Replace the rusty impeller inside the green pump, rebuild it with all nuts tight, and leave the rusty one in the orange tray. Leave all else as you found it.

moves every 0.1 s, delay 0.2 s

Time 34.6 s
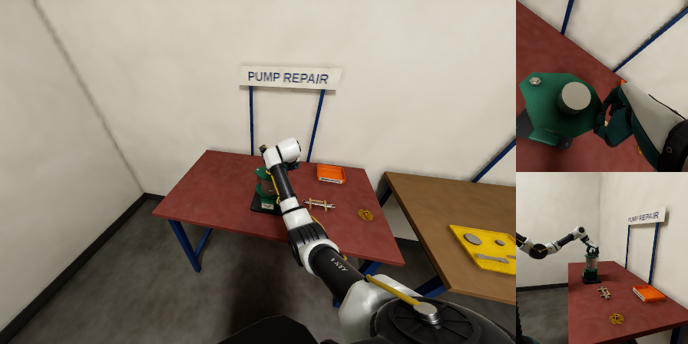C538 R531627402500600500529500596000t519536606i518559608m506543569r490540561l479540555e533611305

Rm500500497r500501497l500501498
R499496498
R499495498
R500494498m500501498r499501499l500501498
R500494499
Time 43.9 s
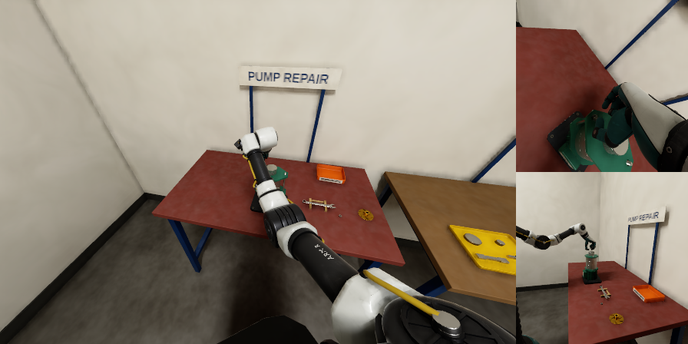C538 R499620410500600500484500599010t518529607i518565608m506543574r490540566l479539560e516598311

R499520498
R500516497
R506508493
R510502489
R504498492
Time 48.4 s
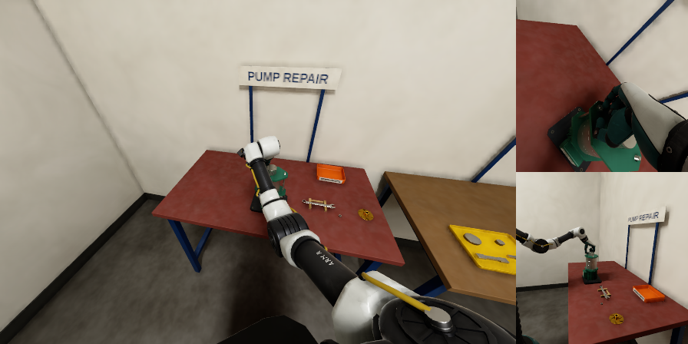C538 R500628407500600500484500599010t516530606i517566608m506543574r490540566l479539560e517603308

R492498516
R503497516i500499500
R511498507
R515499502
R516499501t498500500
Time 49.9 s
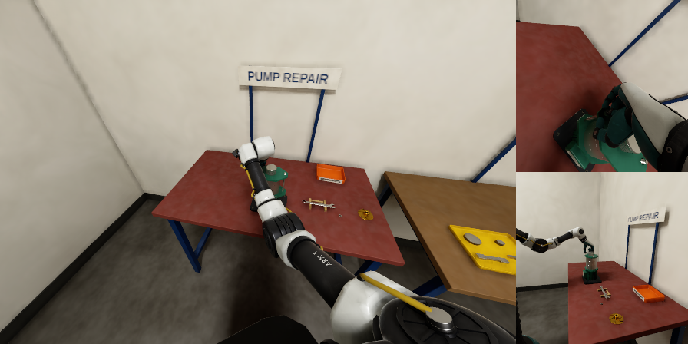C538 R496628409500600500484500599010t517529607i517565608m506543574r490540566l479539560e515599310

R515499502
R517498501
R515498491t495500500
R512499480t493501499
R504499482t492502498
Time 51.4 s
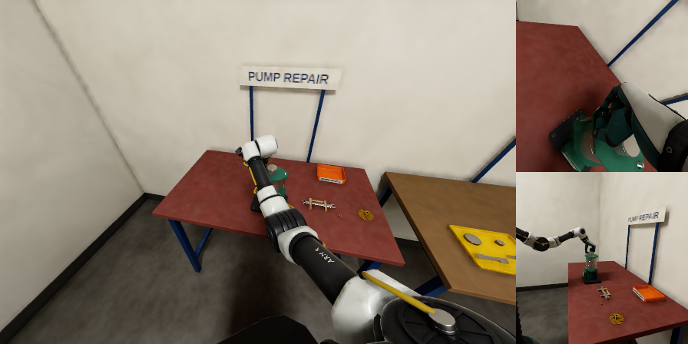C538 R499628410500600500484500599009t517530607i518564608m506543574r490540566l479539560e517600310

R499498498
hold
hold
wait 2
R506497493
R510497489
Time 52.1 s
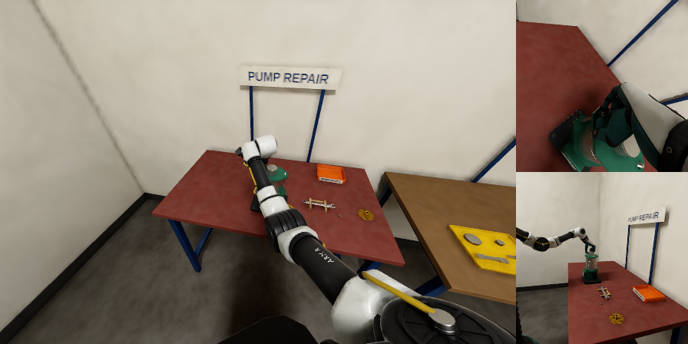C538 R499628409500600500484500599009t517530607i518564608m506543574r490540566l479539560e517600310

R505498490
R494499495
R485499495
R481499495
R484499505i501496499
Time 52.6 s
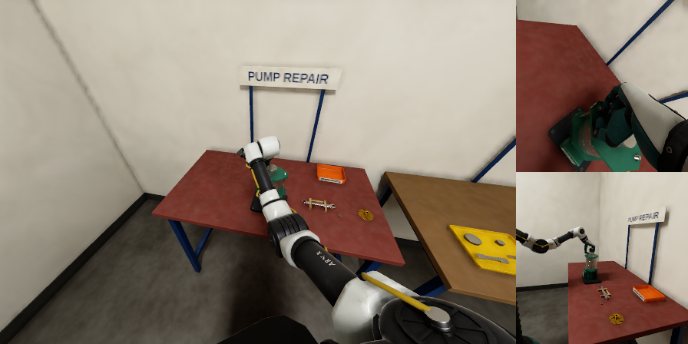C538 R500628407500600500484500599011t517530607i517567609m506543574r490540566l479539560e517603308

R492498517i501495498
R504497516i500499500
R511498507
R515499502
R517498501
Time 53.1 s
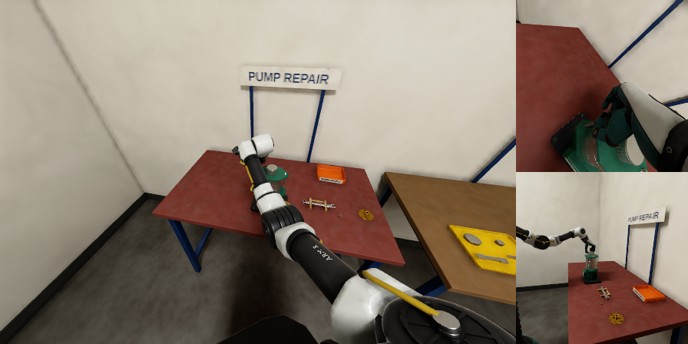C538 R497628412500600500484500599009t518529607i518564608m506543574r490540566l479539560e516597311

R516498491
R513499481t493500499
R504500482t492501499
R490499490t498500500
R483499494
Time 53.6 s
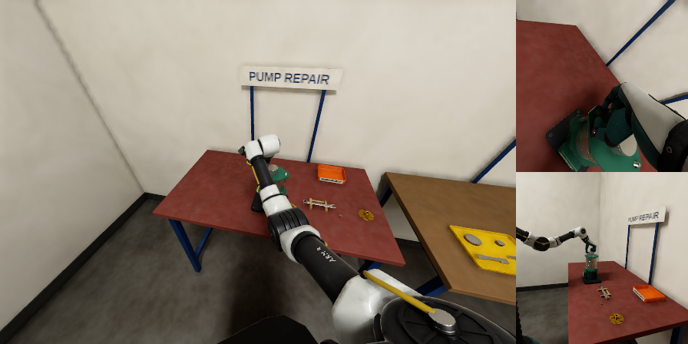C538 R502628408500600500484500599010t518529607i518564608m506543574r490540566l479539560e520603308

R480499495t501500500
R483498505i501497498
R492498516i501496498
R503497516i500499499
R511498507
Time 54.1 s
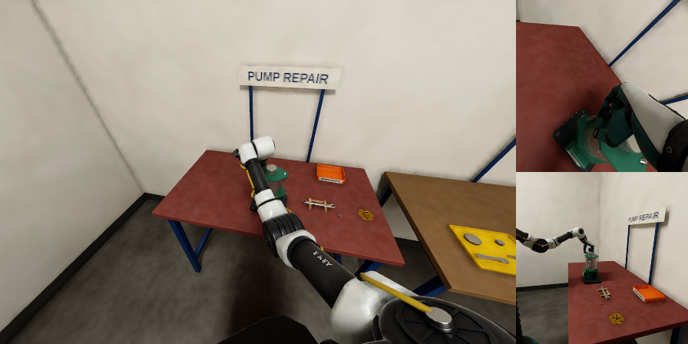C538 R496628409500600500484500599010t517529606i518565608m506543574r490540566l479539560e515599310

R515498502
R517498501i500500501
R515498491
R512499481t493502499
R501500482t494502499
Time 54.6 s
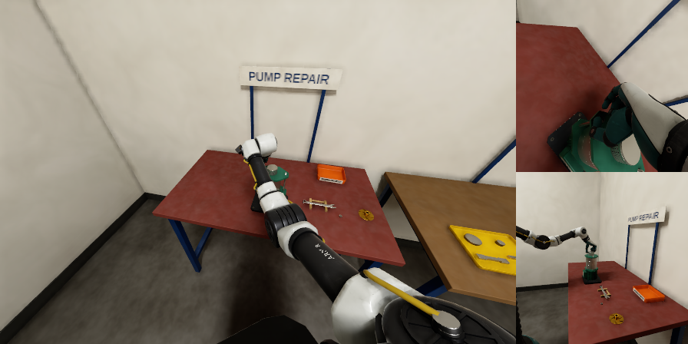C538 R500627412500600500484500599012t524527608i518564608m506543574r490540566l479539560e519599312

R489499490t499500500
R482499494i500500499
R479499494
R483499504t501500500
R492498516i501496499
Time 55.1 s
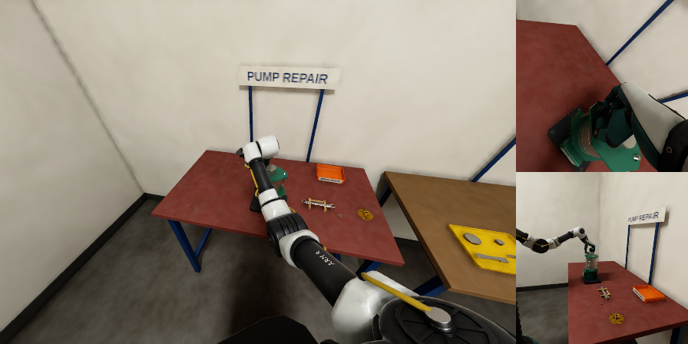C538 R498627407500600500484500599011t517529607i517568609m506543574r490540566l479539560e515603307

R503497517i500499500
R511498507
R515499502
R516498502
R509499496t495501499
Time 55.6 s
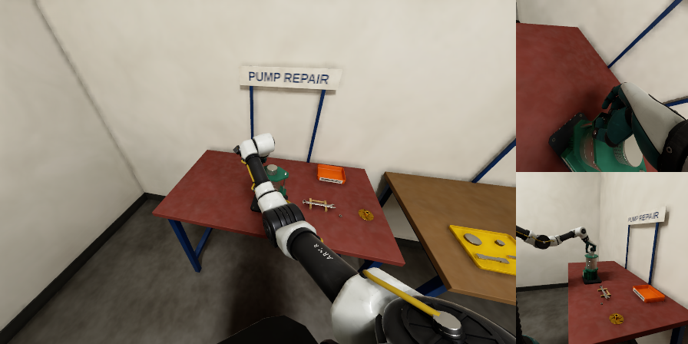C538 R498628412500600500484500599010t521529607i518564608m506543574r490540566l479539560e517598311

R501499490
R496500490t493503498
Rt498501500
Rt501500500
hold
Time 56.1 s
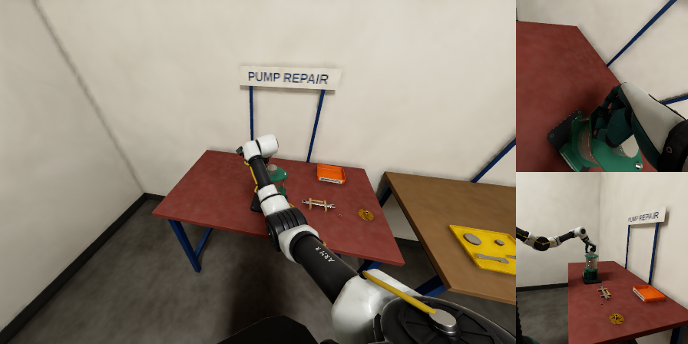C538 R499628410500600500484500599010t516529606i518565608m506543574r490540566l479539560e517600310

hold
hold
R500498499500503500500
R500498499500505500500
hold
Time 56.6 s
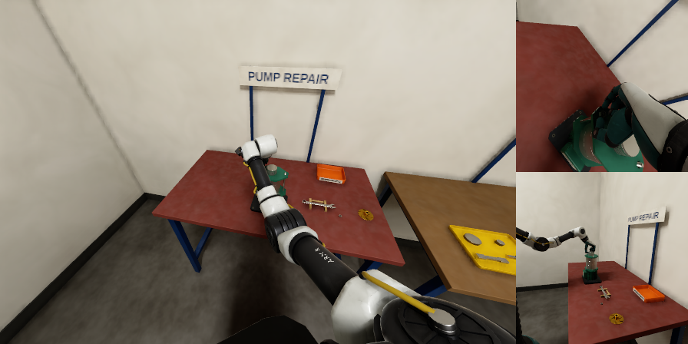C538 R499628409500600500484500599010t517529606i518565608m506543574r490540566l479539560e517600310

hold
hold
Rt500505500i500495500
hold
Ri501495500
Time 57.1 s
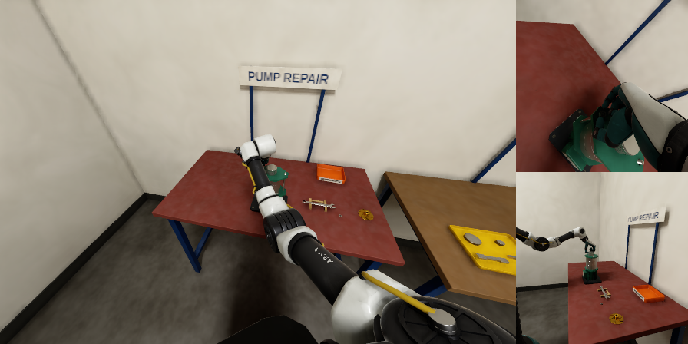C538 R499628409500600500488500599009t517530606i518564608m506543574r490540566l479539560e516600310

Ri501495500
Ri501495500
Rt501501498i501496497
Rt502512493i503487491m500500497r500500498l500500498
Rt503522485i505479483r500500497
Rt503524484i505477482m500500497l501500497
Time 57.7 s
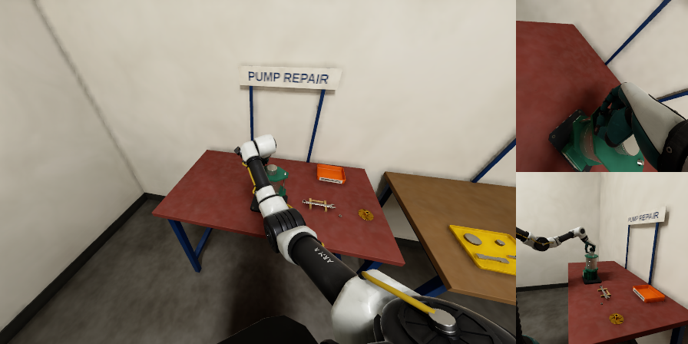C538 R499628409500600500488500599002t518534605i518558607m506543574r490540566l479539559e516600309

R500497498500496500500t503526483i506475481m500500497r500500497
R499497499500492500500m500500497r500500497l501501498
R499497499500492500500t503526482i506474480m500500497l500500498
R499497499m500500497r500500497l500500498
hold
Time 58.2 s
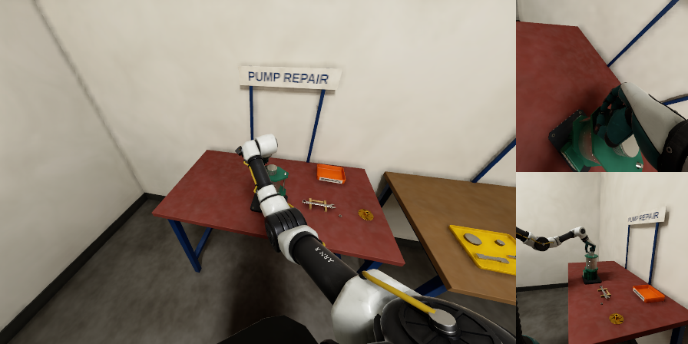C538 R499627410500600500481500598001t518535606i518558609m506543568r490540561l479540555e517600310

R500496499i506474479m500500497r500501497l500501498
hold
R500495499
R499493498i506474478m500501498r499501498l500501498
R499492498
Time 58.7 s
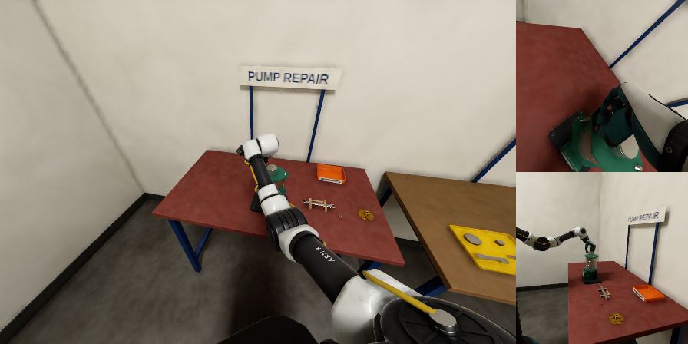C538 R499627409500600499480501598001t518535607i519558609m506544565r490541558l479541553e518600310

R499490499
R499488499t503525480m500501499r500502499
hold
R499498497t503527478i506473476
R499499497t504529476i507472476
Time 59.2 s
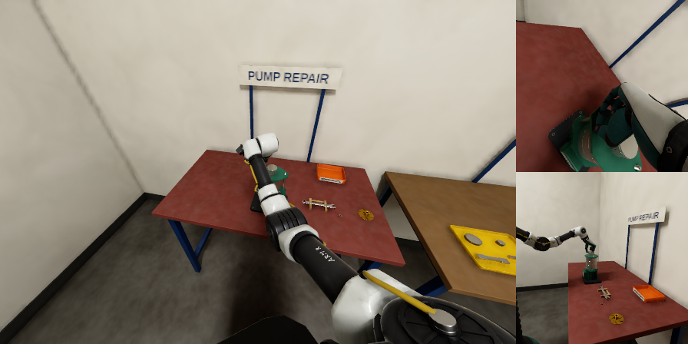C539 R499626409500600499480501598002t518535608i519557609m506545563r490543556l478542551e517600309

hold
hold
hold
hold
R500499498t502519487i504481487
Rt500504498i501496498
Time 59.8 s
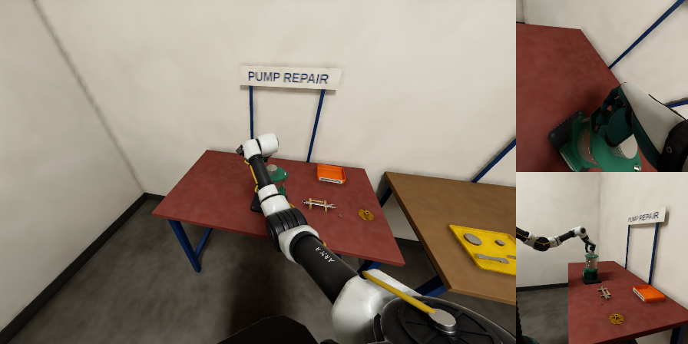C538 R499626409500600500480500598002t518535608i518558609m506545563r490543556l478542551e517600310

Rt500498500i500502500
Rt500496500i499504500
Rt500492499i499508499m500499502r500499501l500499501
Rt500494500i499507499m500499505r500499502l500499504
Rt499497499m500500506r500498506l500499503
Rt499500499i500501499m500500506r500499504l501499505
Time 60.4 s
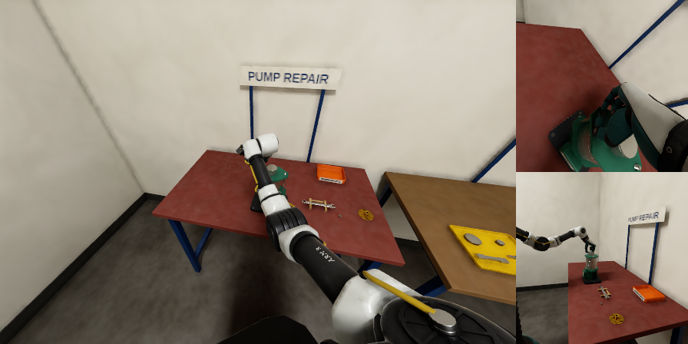C538 R499627410500600500480500598011t518528607i518564608m506544565r490542557l478541552e518600310

R499499499500501500500t499501499i500499500m500500506l501499504
R499501498500503500500i500499500m500499505r500498503l501499504
R501502495500504500500r500498503
R507502490r500499503l500500502
R509500489m500500501r500500502l500500501
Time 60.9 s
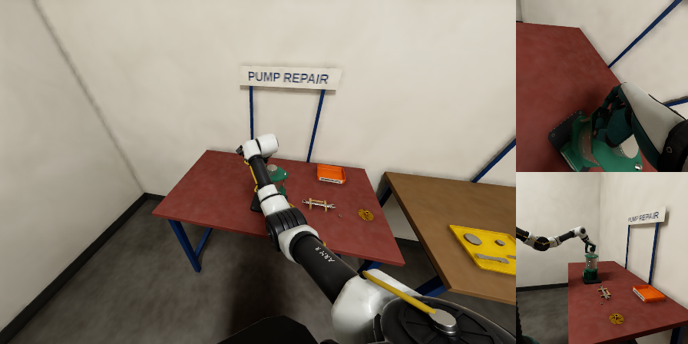C538 R499628409500600500483500599011t517529606i517565608m506544573r490539563l479539558e517601310

R502498493
R492498496r500501501
R484498494i501496499r500501501
R482499497i501496498
R486499509i501494498
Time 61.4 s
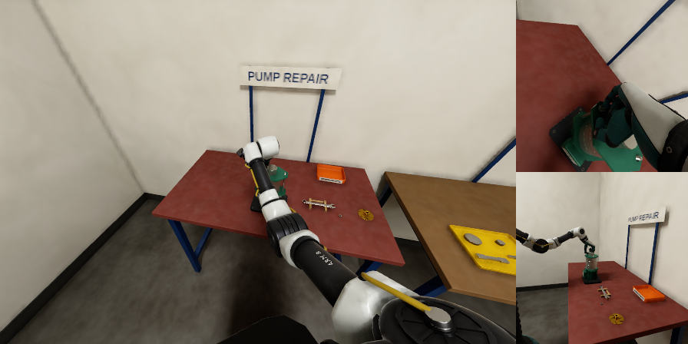C538 R499628407500600500484500599012t517529606i517568609m506544574r490540565l479539559e517603308

R496497518
R506497514i499500500
R512499505i500502500
R515499502501500500500
R515498499
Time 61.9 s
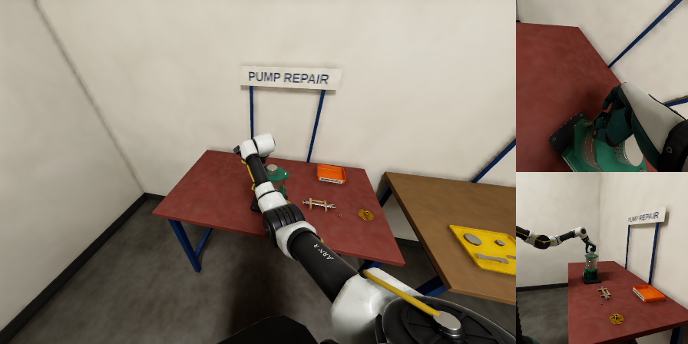C538 R498628412500600499484501599011t519528607i518564607m506544574r490540566l479539559e516597311

R511498488t498502499
R502498480t499502499
R493498483t500501500
R487498491
R484499494i500498500
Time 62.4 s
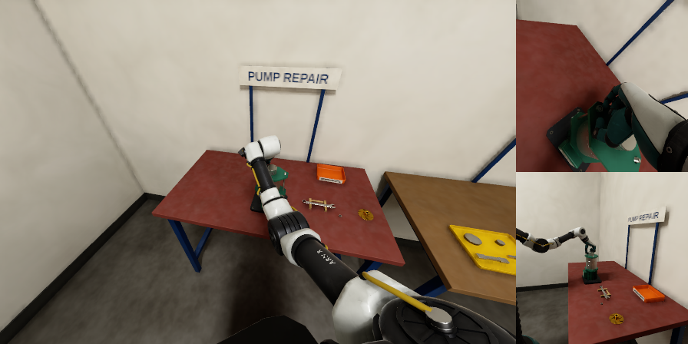C538 R501628407500600500484500599011t517529606i518566608m506544574r490540566l479539559e519603308

R484499497
R489498510i500496500
R497497519
R506498514i500499500
R512499505i500501500
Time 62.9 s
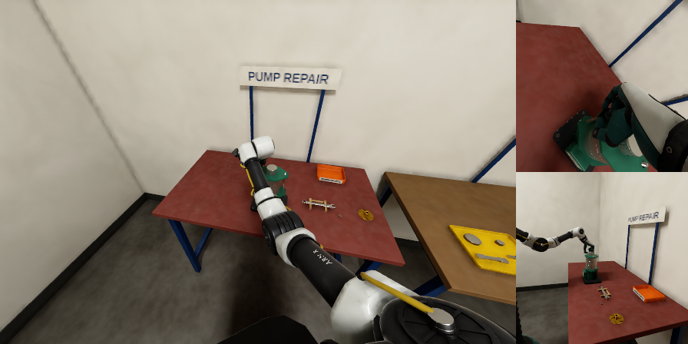C538 R496628411500600500484500599009t518530606i518564608m506544574r490540566l479539559e515598311

R515498502
R513497501
R504498495t497502499
R494498490t498502498
R491499489
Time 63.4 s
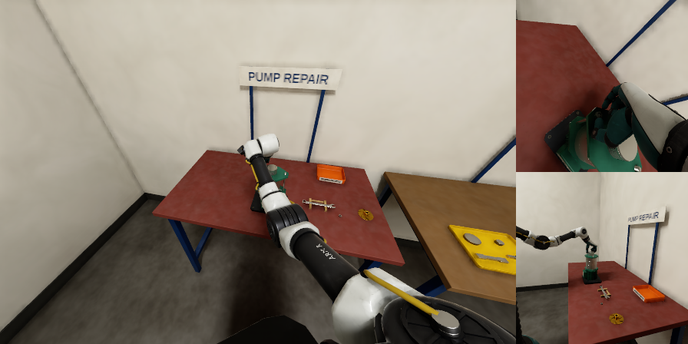C538 R501628412500600500484500599011t518529607i518565608m506544574r490540566l479539559e518598312

hold
Rt501500500
hold
hold
R500498499500494500500
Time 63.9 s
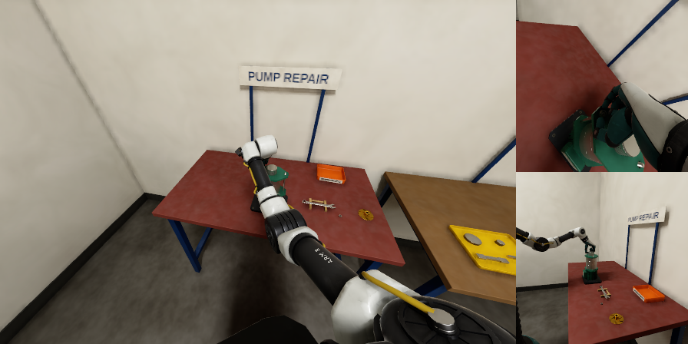C538 R499628409500600500484500599010t517530606i518565608m506544574r490540566l479539559e517601310

R499498500500486500500
R499497500500481500500
R500497499500480500500
R500498498500480500500
R500499498500480500500
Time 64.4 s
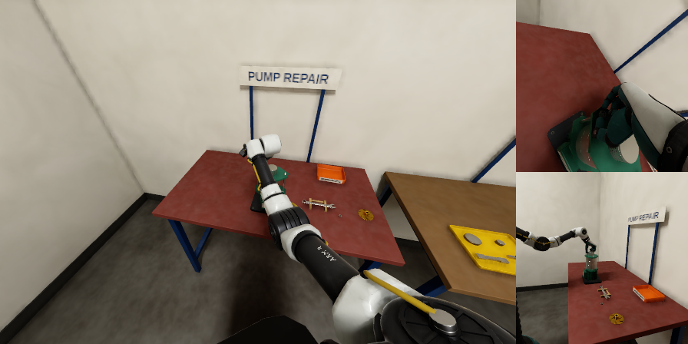C538 R499628410500600500463500593010t518530606i518565608m506544574r490540566l479539559e520599311

R499498499500482501500
R499498499500484501500
R499497499500490500500
R499498499500495500500
hold
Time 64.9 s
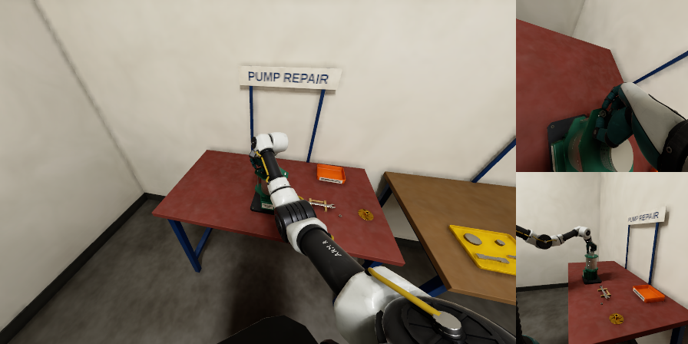C538 R499628410500600500439500579010t518530606i518565608m506544574r490540566l479539559e524596314

hold
R500498498
Rt500505501i501495500
hold
Rt500504500i501495500
Rt500499500i500495500
Rt500497500i500495500
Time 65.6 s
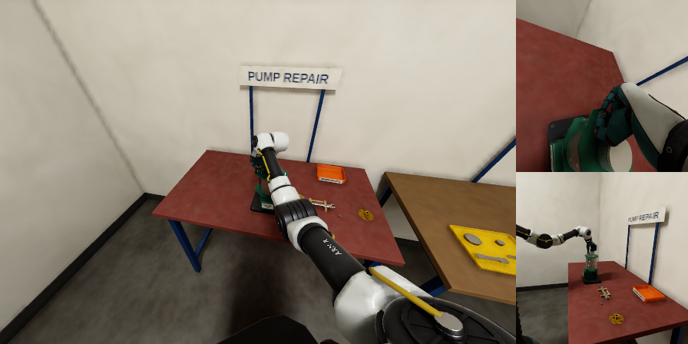C538 R499628410500600500438500578004t518533607i518561608m506544574r490540566l479539559e524595315

Rt500500499i500497499
Rt501512493i502489492m500500498r500500498l500500498
Rt503523486i505481485m500500497r500500497
R500498498500498500500t504525483i506477481m500500497l501500497
R499497498500494500500t503523486i505478484m500500497r500500497
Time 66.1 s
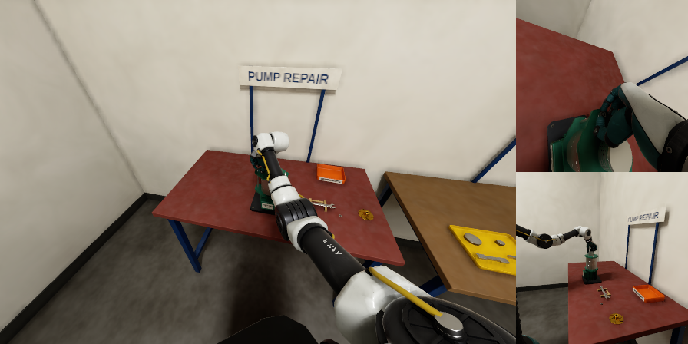C538 R499628410500600500438500578001t518534605i519557607m506544573r490540565l478539559e524595315

R499497499500492500500t503524486i505476483m500500497r500500497l501501497
R499497499500494500500m500500497
R500497498i506476481m500500497r500500497l500500498
R499496498m500500497l500500498
R499496498m500500497r500501497
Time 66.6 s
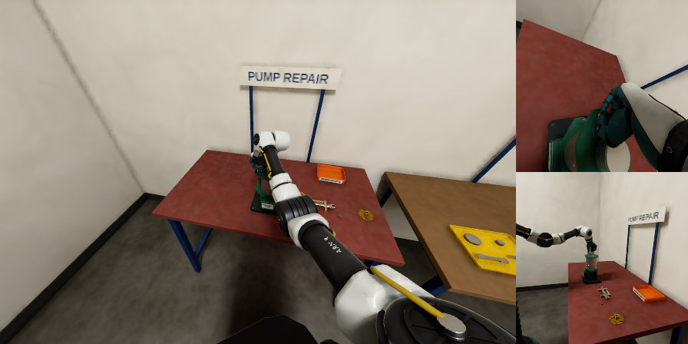C538 R499628410500600499432500573000t517536605i519557608m507544568r490540560l479540555e524593316

R499496499
R500495499m500500497l500501498
R500495498m500501498r499501498
R500494498
R499494498
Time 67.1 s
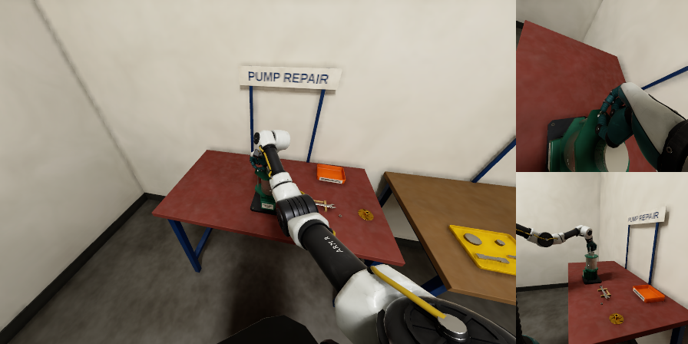C538 R499627410500600500432500573000t516536605i519557608m507544564r490541557l479541552e524593316

R499493499m500501499r500502499l500501499
R499495498
hold
hold
hold
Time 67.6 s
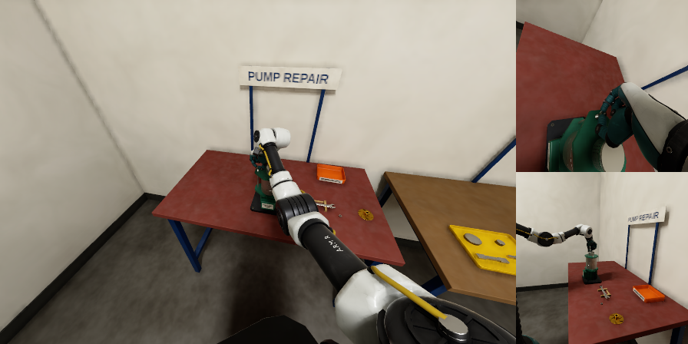C538 R499625410500600500432500573000t516536605i519557608m507545562r490543555l478542550e524592316

R502486497
R507472494501499500500
R518459488501499500500
R528458481500498500500
R537459476499498500500
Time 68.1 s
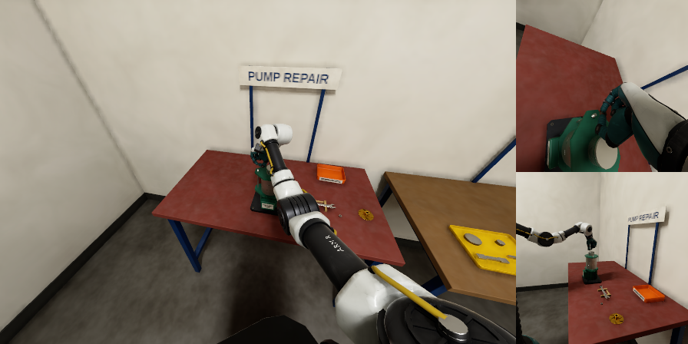C538 R502617408500600501431500573000t516536605i519557608m507545562r490543555l478542550e527593316

R542464473499497500500
R546480471499497500500
R549499470500497500500
R547518470499496500500
R545530471499496500500
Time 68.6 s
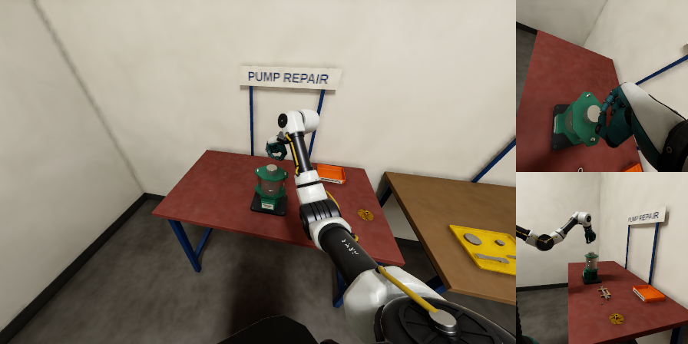C538 R522605396500600501428499570000t516536605i519557608m507545562r490543555l478542550e546599314

R541536473499496500500
R540538474500496500500
R540538474500496500500t506523485i506476480
R540538474500496500500
R540538474499496501500
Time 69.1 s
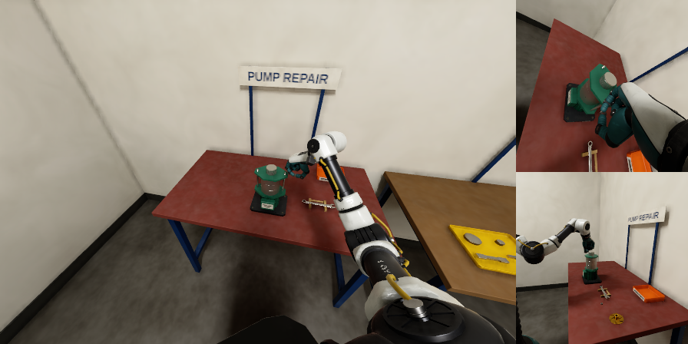C538 R542622383500600501424500565000t517536605i519557608m507545562r490543555l478542550e576605297

R539538475499496501500
R540539475500496500500
R540539475500496500500
R540539474500496500500
R540539474500496500500
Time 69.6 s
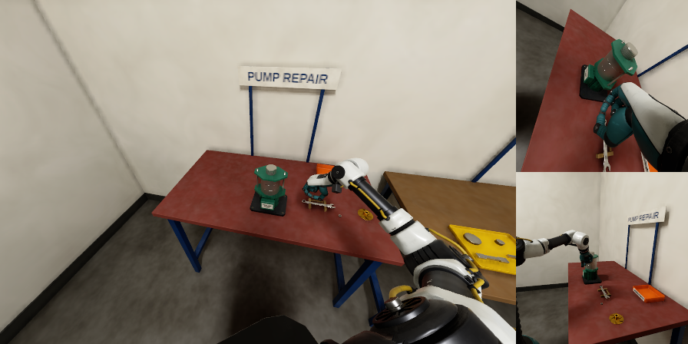C538 R562642372500600500420500559000t519536605i519556608m507545562r490543555l478542550e600595281

R539538475500497500500
R540538475500497500500
R540538475500497500500
R539537476500497500500
R534537478
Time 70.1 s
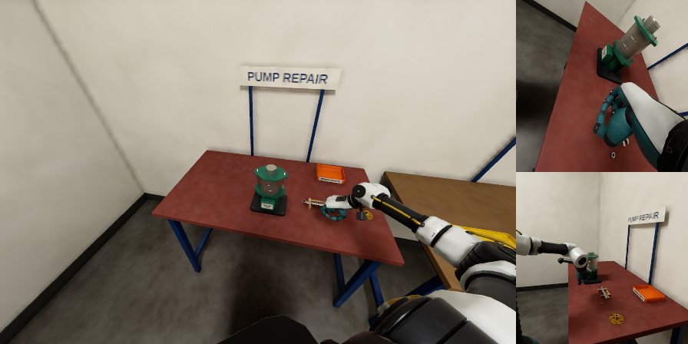C538 R581661360500600500416500555000t520536605i519556608m507545562r490543555l478542550e609584274

R529536480499498500500
R518533487
R508530494500499499500
R500524498
R498516500
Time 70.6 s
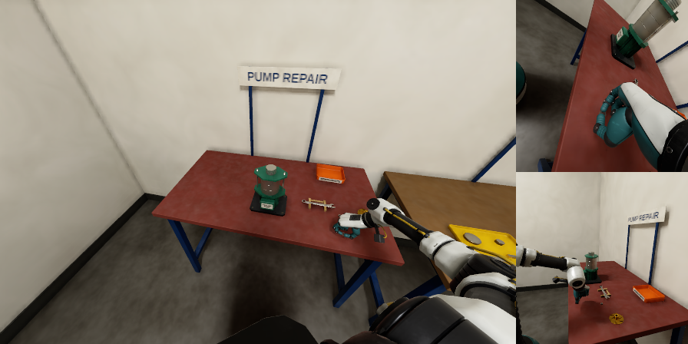C538 R594679352499600500415499553000t520536605i519556608m507545562r490543555l478542550e605594272

R499507500t502523486i506476479
hold
hold
hold
hold
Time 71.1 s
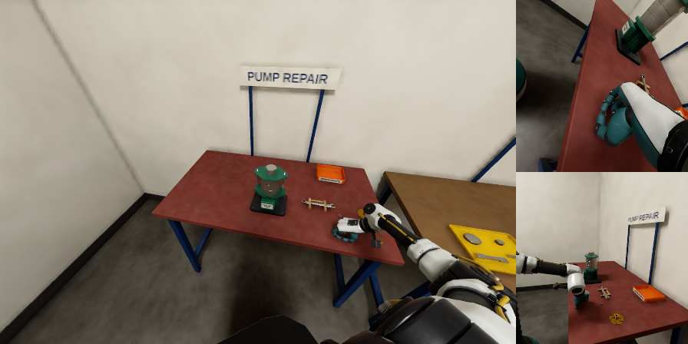C538 R594684352500600500415500553000t519536605i519556607m507545562r490543555l478542550e602599272

hold
R498498500
hold
hold
hold
Rt502518490i505480485
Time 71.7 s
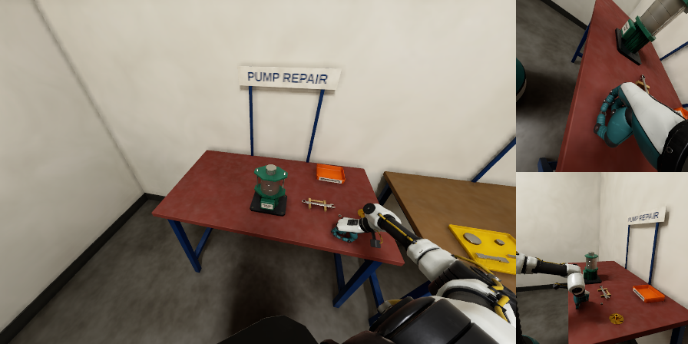C538 R594684353500600500415500553000t519536605i519556607m507545562r490543555l478542550e602599272

Rt500506497i501492496
Rt500499500i500501500
Rt500497501i500503500
Rt500495500i500504499
Rt499494501i499506499m500499505r500498504l500498504
Rt499495500m500499506l500499503
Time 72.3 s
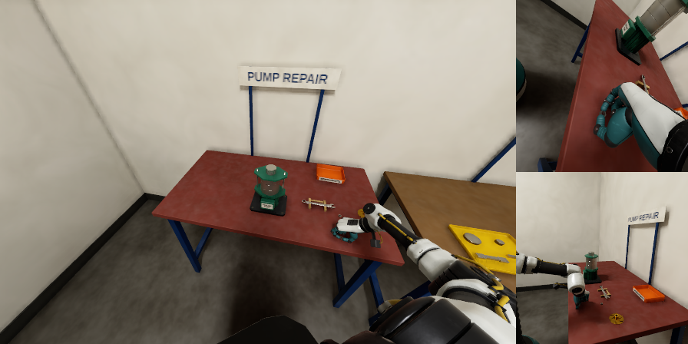C538 R594684353500600500415500553004t519533606i518559608m507545562r490543555l478542550e602599272

Rt499500500m500500506r500498507l501498506
R499496500i500501501m500500506l501499503
R499490500t500502500i500500501m500499505r500500503l500500502
R499482499m500499504r500500502l500500502
R499478499m500499503r500500502
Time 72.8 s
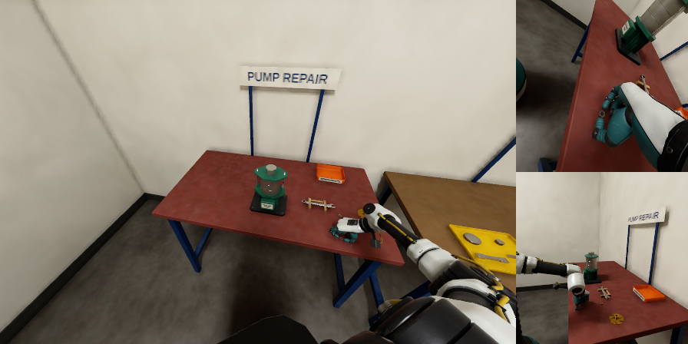C538 R594683353500600500415500553010t518529606i518565608m507544571r490541563l478539556e603598272

R499479499r500500502
R499486499r500500502l501500502
hold
Rr500499501
R499498500
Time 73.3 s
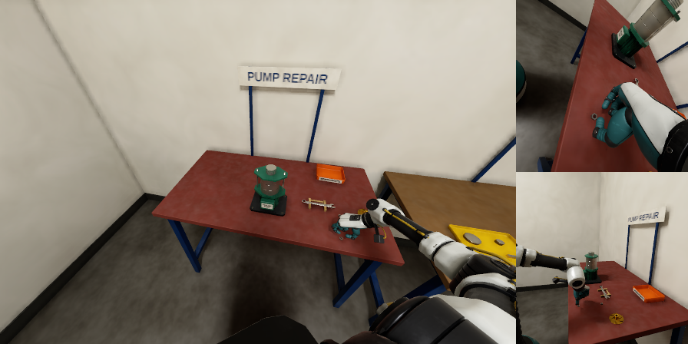C538 R594676353500600500415500553009t518530606i518565608m507543574r490541565l479539559e607590272

hold
Rt500499502i500501502
Rt500493509i499509510m499501511
Rt501478517i500525517m498513533
Rt500466515i503535513m499542547
Rt498467508i506529505m500555539
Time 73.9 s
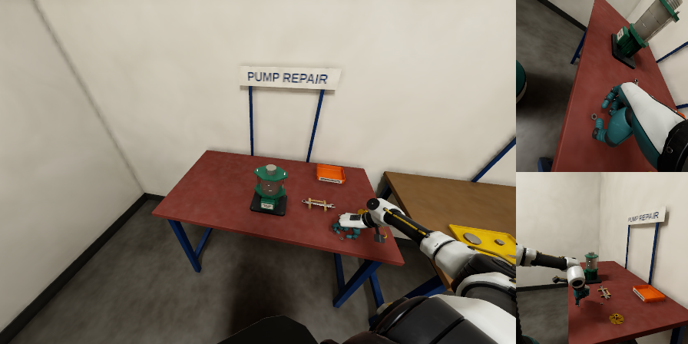C538 R594676353500600500415500553023t518522616i517575619m506544588r490540566l479540559e607590272

Ri506515500m502545519
Rt498490498i504506499m501528502
hold
hold
Rt499499500m500502500
